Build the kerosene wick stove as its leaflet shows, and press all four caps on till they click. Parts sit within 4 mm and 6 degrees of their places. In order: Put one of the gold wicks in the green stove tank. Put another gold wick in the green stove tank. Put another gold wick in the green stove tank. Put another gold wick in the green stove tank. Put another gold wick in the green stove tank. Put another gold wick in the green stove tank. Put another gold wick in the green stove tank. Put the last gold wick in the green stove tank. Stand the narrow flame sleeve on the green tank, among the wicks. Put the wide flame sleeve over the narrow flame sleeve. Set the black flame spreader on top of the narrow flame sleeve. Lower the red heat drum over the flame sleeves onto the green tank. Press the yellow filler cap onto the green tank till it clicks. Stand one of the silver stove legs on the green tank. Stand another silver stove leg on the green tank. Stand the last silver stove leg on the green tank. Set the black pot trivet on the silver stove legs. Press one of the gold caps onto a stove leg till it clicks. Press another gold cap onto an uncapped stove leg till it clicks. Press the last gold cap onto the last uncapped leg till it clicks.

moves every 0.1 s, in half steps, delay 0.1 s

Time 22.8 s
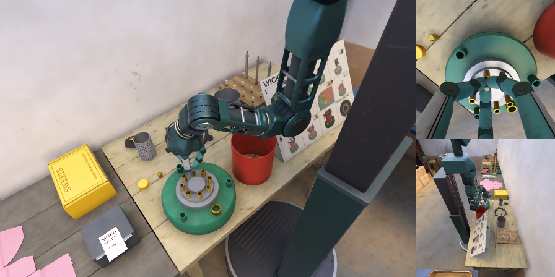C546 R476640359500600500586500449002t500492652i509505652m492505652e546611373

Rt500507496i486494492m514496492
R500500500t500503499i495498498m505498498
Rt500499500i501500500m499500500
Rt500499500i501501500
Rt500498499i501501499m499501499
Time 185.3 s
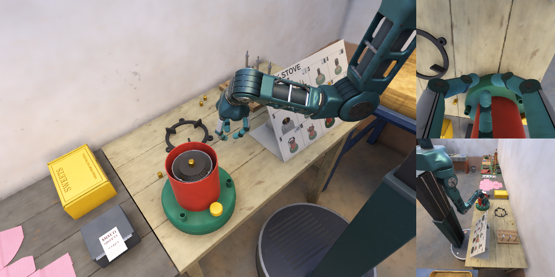C546 R504635391490599503519505402023t500479653i517510652m483510653e575594370

R491482615500528498500
R514482616500526498500
R539484610502522498500
R558486606502518498500
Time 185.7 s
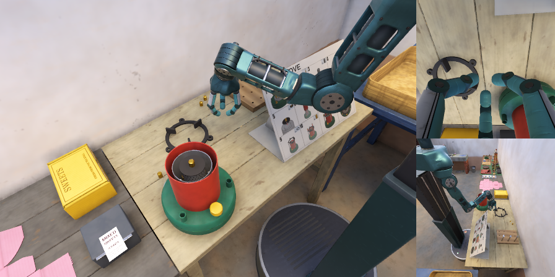C546 R504631416492600504499504400023t500479653i517510652m483510653e569592377

R575486598500512498500
R586488591500508498500
R589488589502506498500
R588486589502506498500
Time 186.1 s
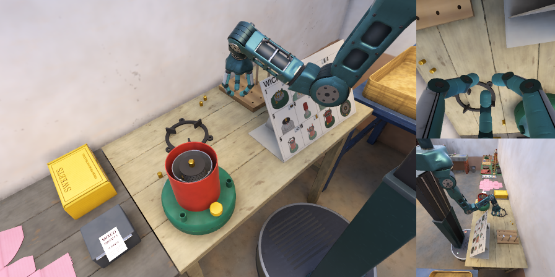C546 R521628437494600503491503400024t500479653i517510652m483510653e574593382

R582484592500504498500
R574480600499504496500
R563480607499504494500
R555482611497504495500
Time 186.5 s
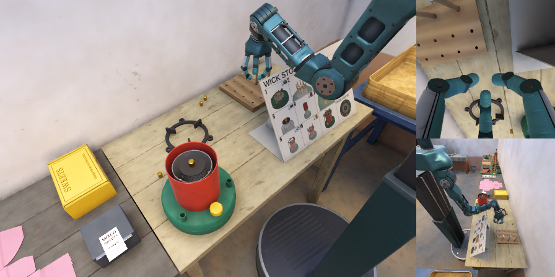C546 R538624458496600503487502401024t500479653i517510652m483510653e575591392

R557488606497504495500
R560496593
R554502566499502496500
R540504540
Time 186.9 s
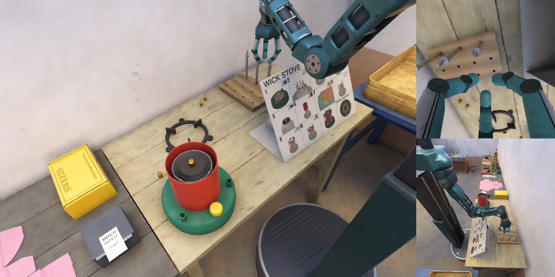C546 R551623479499600500485500401024t500479653i517510652m483510653e575585406

R520502518
hold
hold
hold
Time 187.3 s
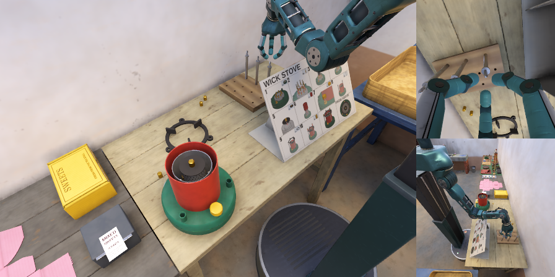C546 R555623483500600500485500401024t500479653i517510652m483510653e576585407

hold
hold
R500514502t500505500i496498500m505497500
R500528502
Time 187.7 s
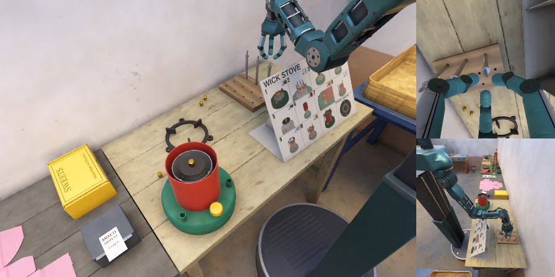C546 R555623483500600500485500401023t500479653i517510652m483510653e576585407

R502532500t500505500i496498500m505497500
R502530500t500505500i496497500m505497500
R500528500t500505500i496498500m505497500
R500524500t500505500i496497500m505497500
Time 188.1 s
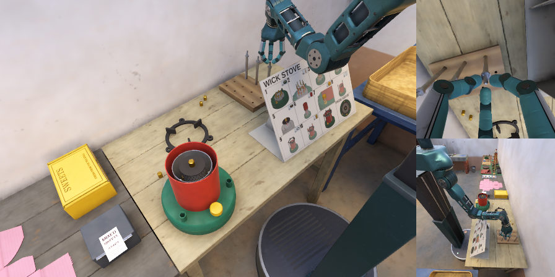C546 R555630483500600500485500401010t500486653i512507653m489506653e576586406

R500512500500500500500t500505500i495497500m506497499
Rt500501499i499499499m502499498
Rt500509494i488493492m513493491
R500502500t500518489i477487483m523487482
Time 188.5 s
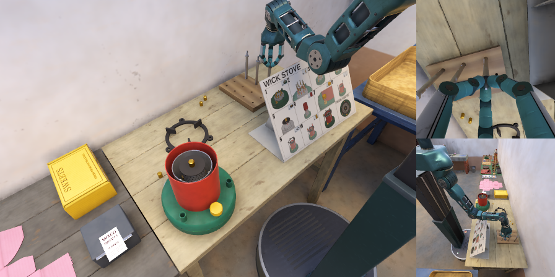C546 R555632483500600500485500401005t500489653i510506653m492505653e577586405

Rt500524485i471483477m529483476
Rt500522486i472484477
hold
R500494500
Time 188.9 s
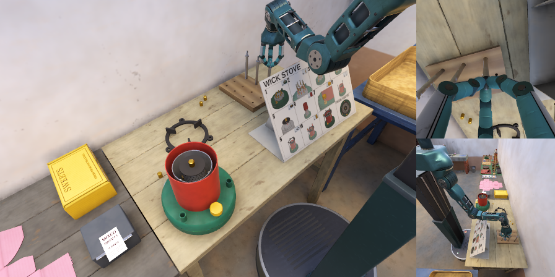C546 R555633483500600500485500401001t500491651i509505652m494504652e577586405

R500478500m527484478
R498458498
R492448492500498500500
R481446480500496500500
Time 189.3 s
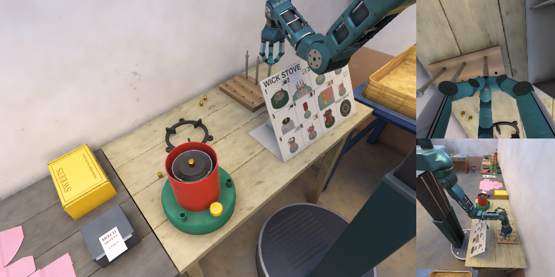C546 R555627483500600500485500401001t500491651i509505652m494504652e576586406

R459450452500492500500
R438454426500488500500
R426462408498484498500
R422470401498482498500
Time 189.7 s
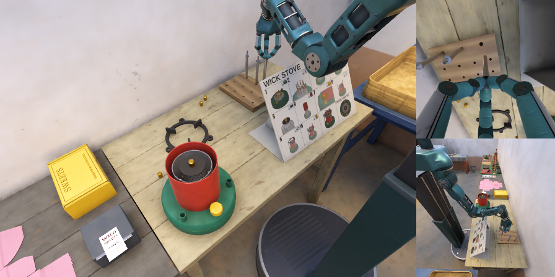C546 R545617471500600501492501400001t500491651i509505652m494504652e572587400

R420474399498482500500
R420478401498484500500
R420480401498482500500
R422482399498482500500
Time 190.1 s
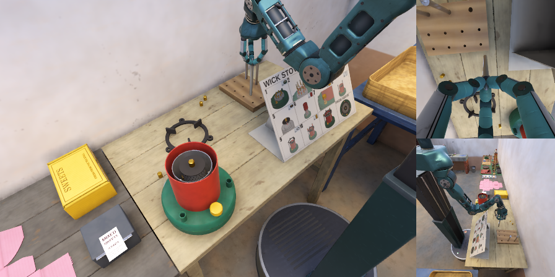C546 R527611449500600500505500400001t500491651i509505652m494504652e567589391

R422482399500484500500
R422482397500484500500
R420482397498484500500
R420482399498484500500
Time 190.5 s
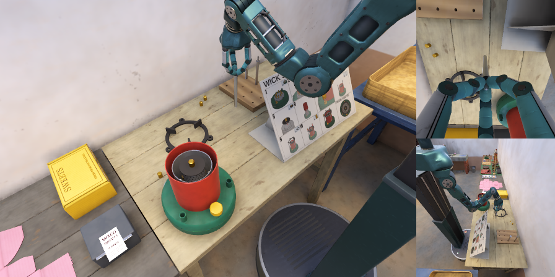C546 R510607427501600501518501402001t500491651i509505652m494504652e559588384

R417482402498486500500
R415482404498486500500
R413480405498488500500
R413480405498488500500
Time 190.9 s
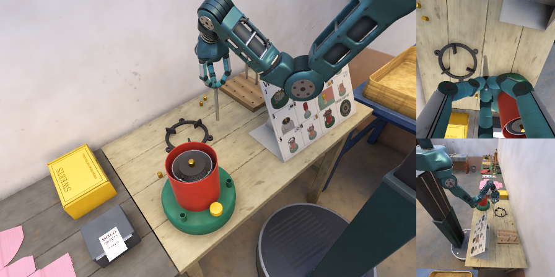C546 R492604406501600500528500404001t500491651i509505652m494504652e548583376

R413480405498488502500
R413482405498488502500i472483476m527485478
R415484402500488500500
R418486399500488500500
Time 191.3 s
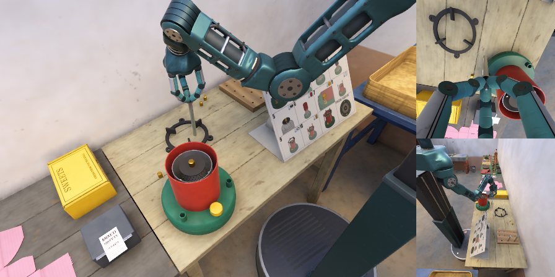C546 R473600385501600500537500407001t500491651i509505652m494504652e534574367

R424490396498488502500
R433496392498488502500
R448508385498488502500
R467518378500488502500
